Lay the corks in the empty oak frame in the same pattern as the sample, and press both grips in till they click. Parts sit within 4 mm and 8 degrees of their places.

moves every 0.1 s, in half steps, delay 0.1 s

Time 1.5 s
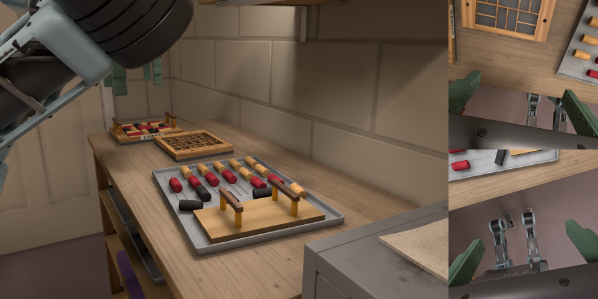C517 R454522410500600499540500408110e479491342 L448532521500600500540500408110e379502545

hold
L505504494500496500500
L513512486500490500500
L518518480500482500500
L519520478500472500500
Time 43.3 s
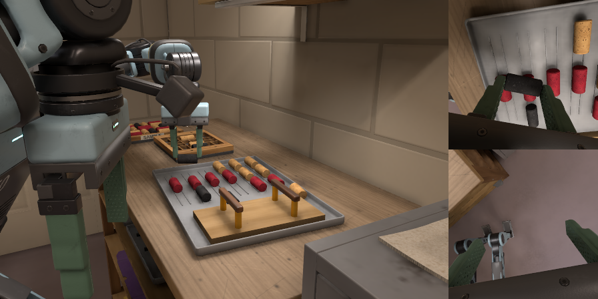C517 R472547324499600500502500400110e423522274 L475572479500600500600500502048e432519546

L488500607500484500500
L486500606503484500500e420522539
L486500606503482500500e418522535
L487500604502482501500e424520527
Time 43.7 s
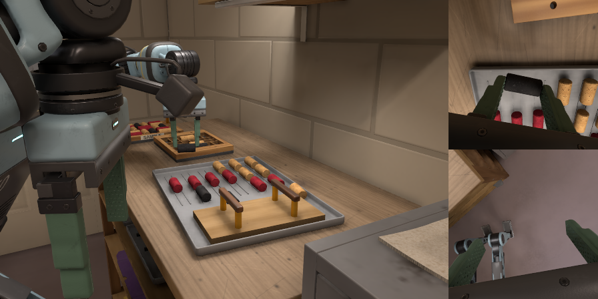C517 R472547324499600500502500400110e423522274 L473572499500600500599500513048e419523554

L486500606500484500500
L488500607500484500500
L487500604502484501500
L487500604502484501500
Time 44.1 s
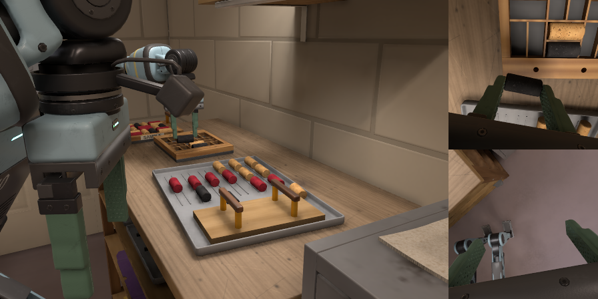C517 R472547324499600500502500400110e423522274 L469572525500600499596500527048e400529559

L486500606503484500500
L486502606503484500500
L488502607501484498500
L489504595500486500500
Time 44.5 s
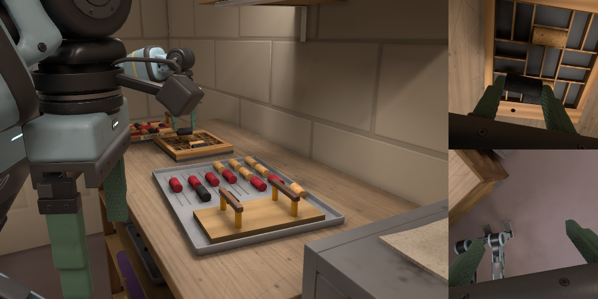C517 R472547324499600500502500400110e423522274 L466572547500600500592500538048e391533560

L488506582502490501500
L493508561
L495510541503498500500
L497508522
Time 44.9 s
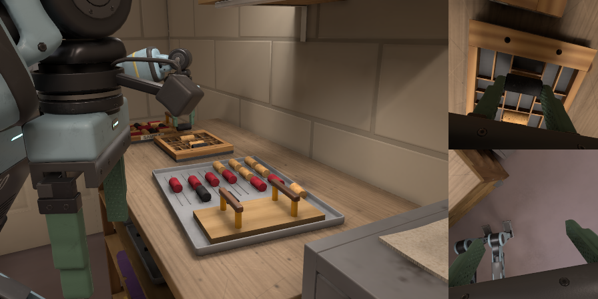C517 R472547324499600500502500400110e423522274 L464574563500600500590500544048e388533560

L499504509500500500500
hold
hold
hold
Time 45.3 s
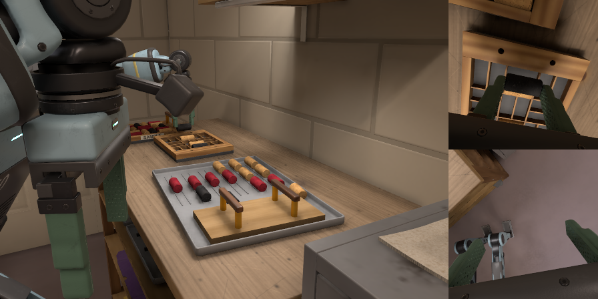C517 R472547324499600500502500400110e423522274 L464575565500600500590500544048e388534560

L501512498
L501524498
L498530499
L497530500
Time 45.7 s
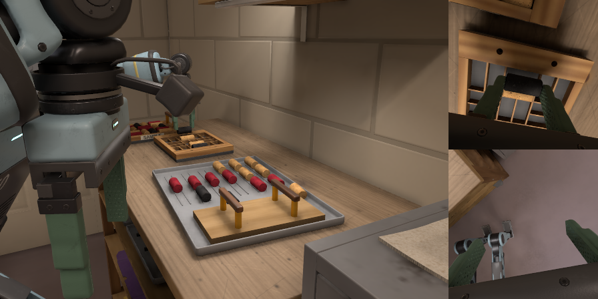C517 R472547324499600500502500400110e423522274 L464579565500600500590500544048e388534560

L500526500
L500520500
L500510500
hold
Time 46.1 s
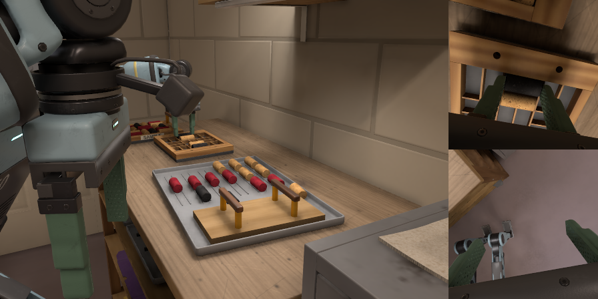C517 R472547324499600500502500400110e423522274 L464583565500600500590500544048e387534560

L500500500
hold
L500500500500500500512
hold
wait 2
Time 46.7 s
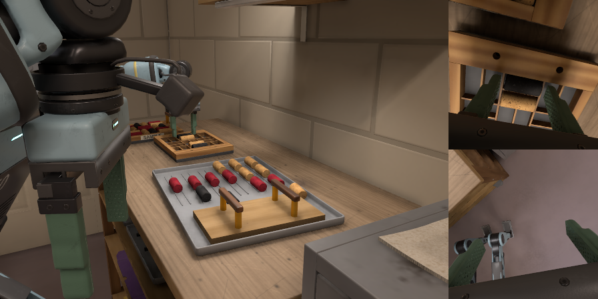C517 R472547324499600500502500400110e423522274 L464583565500600500590500544060e387534560

L500496500
L501480496
L505462486500502500500
L517460463500514500500
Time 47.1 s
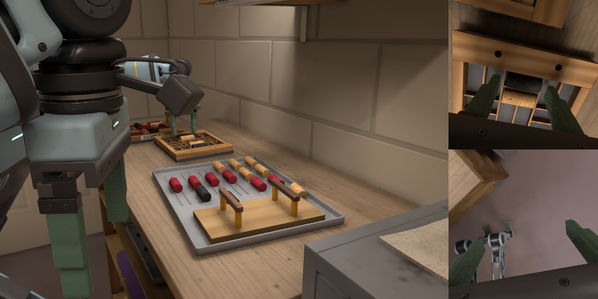C517 R472547324499600500502500400110e423522274 L464579564500600500590500544060e388534560

L527468441500526500500
L530480430500534500500
L529490432500536500500
L529494432500538500500
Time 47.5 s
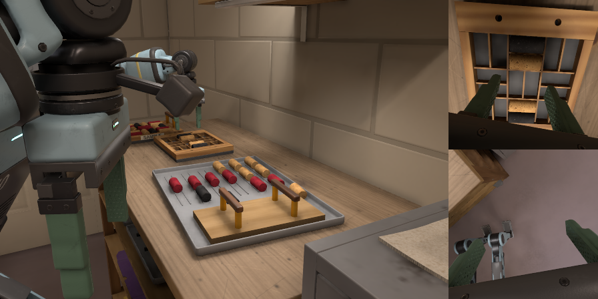C517 R472547324499600500502500400110e423522274 L470574551500600501598500522060e395532560

L529498432498538499500
L528500434497538500500
L529500432499538502500
L529500432500538500500
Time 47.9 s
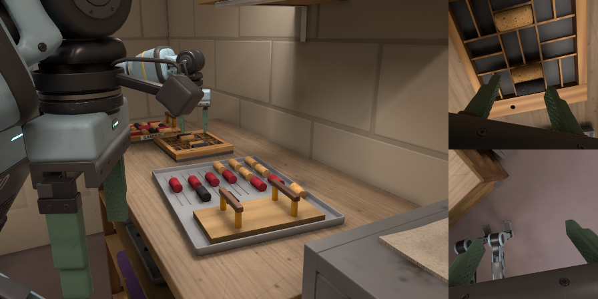C517 R472547324499600500502500400110e423522274 L476574536500600500600500493060e404530559

Re500502500 L528500434500538500500e544484490
L528500434500538500500
L528498434498538499500
L528502434498538499500
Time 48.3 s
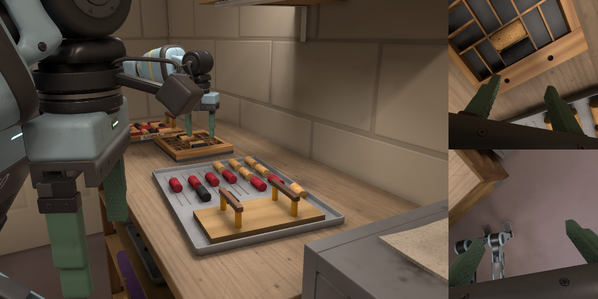C517 R472547324499600500502500400110e423522274 L482574523500600500595500468060e412528557

L528500434500538500500
L529500432500538500500
L528500434500538500500
Re500502500 L528500434500538500500e551486473
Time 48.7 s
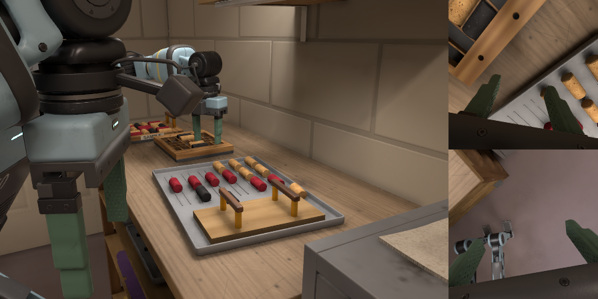C517 R472547324499600500502500400110e423522274 L488574509500600500582500443060e423526552

L529500432498538499500
L529500435498538499500
L529500435500538500500
L528502434500538500500
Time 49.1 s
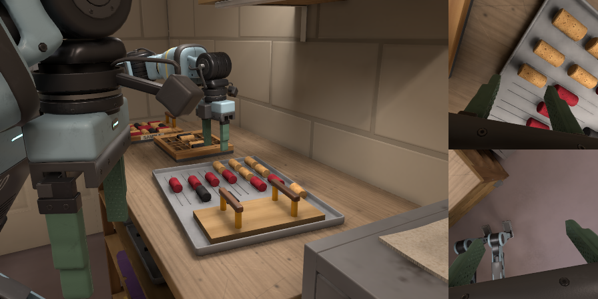C517 R472547324499600500502500400110e423522274 L494574494500600500562500422060e434524546

L528502434500536500500
L525504437500532500500e547496458
L524508443498524499500e541494460
L519510457498514499500
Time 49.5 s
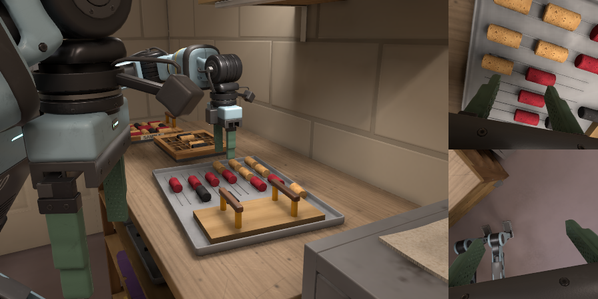C517 R472547324499600500502500400110e423522274 L501575479500600500538500408060e448523535

L514512470
L506508485
L501502496500500500500
L500500500
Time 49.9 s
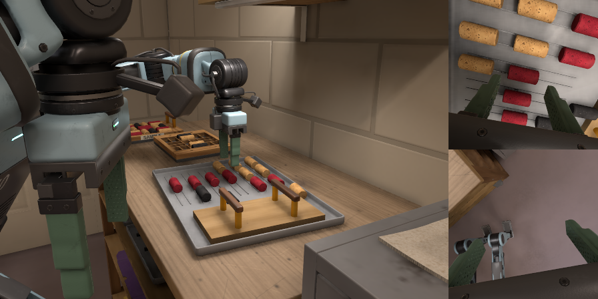C517 R472547324499600500502500400110e423522274 L502576475500600500536500407060e450523532

hold
L500504500
L500520500500502500500
L499538502
L499542502500502500500
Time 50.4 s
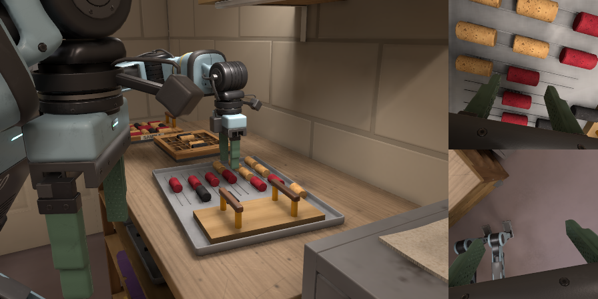C517 R472547324499600500502500400110e423522274 L502579475500600500535500406060e451524532

L500534500
L500518500
hold
hold
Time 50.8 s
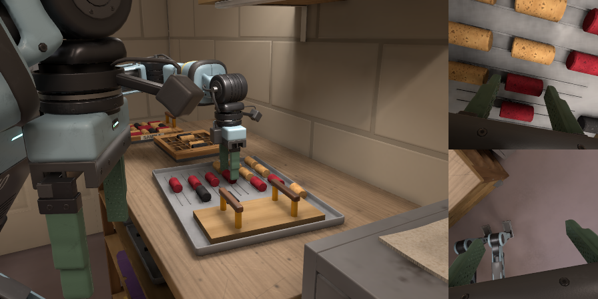C517 R472547324499600500502500400110e423522274 L502585475500600500535500406060e451528532

L500500500500500500484
hold
hold
hold
L500496500
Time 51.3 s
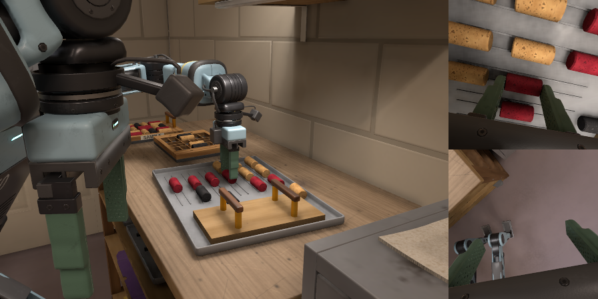C517 R472547324499600500502500400110e423522274 L502585475500600500535500406048e451528532

L500480500
L499464504
L497452528
L493450554500498500500
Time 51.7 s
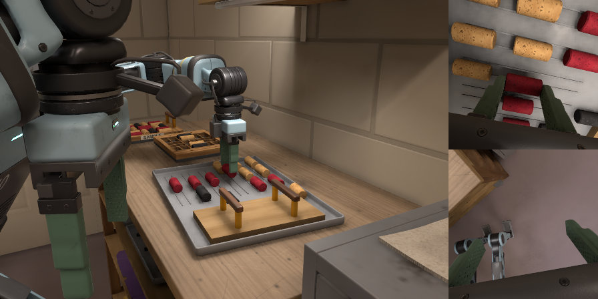C517 R472547324499600500502500400110e423522274 L502579477500600500535500406048e449525533

L491460577500496500500e455484542
L488478592500496500500e450490546
L488490600500496500500
L487496601502494501500
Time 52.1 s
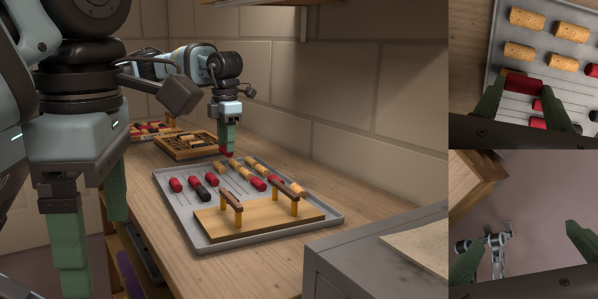C517 R472547324499600500502500400110e423522274 L500573493500600499537499407048e442523540

L488498600
L490500601501496498500
L488500600501494498500
L488500600
